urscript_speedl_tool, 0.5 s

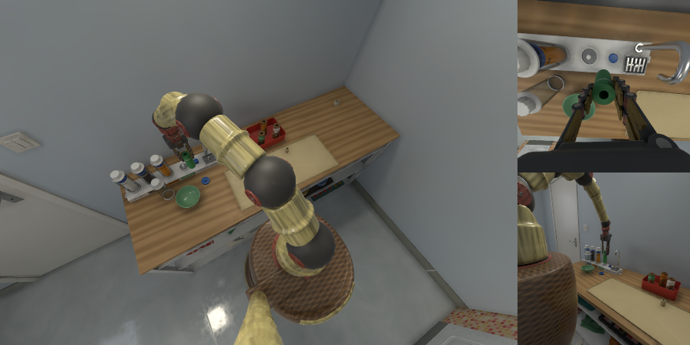R -382 862 561, 1 100 0, 82 -1 57, 38. Base. Camera 1054, 0 88 47, 100 -1 0

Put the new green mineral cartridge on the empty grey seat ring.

speedl(in_tool([0.098, -0.080, 0.006, -0.02, 0.00, -0.07]), a=5)
rq_move(252)
set_base([0.000, 0.000, 0.000])
